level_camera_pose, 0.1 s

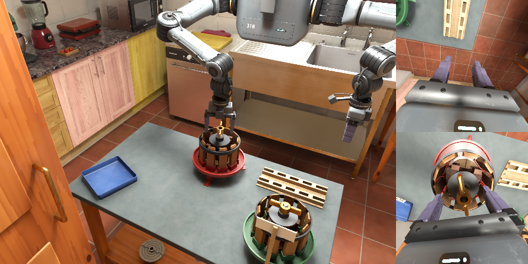R 91 706 1024, 0 100 -1, 99 0 -12, 94. L 552 629 879, 0 100 0, 48 0 88, 51. Base. Camera 1731, 0 58 82, 100 0 0
R523677506500600499599500488094 L638657470500600500548500588051 B500500500

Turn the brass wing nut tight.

R521676504500600499599500488094 L638657470500600501548500588051
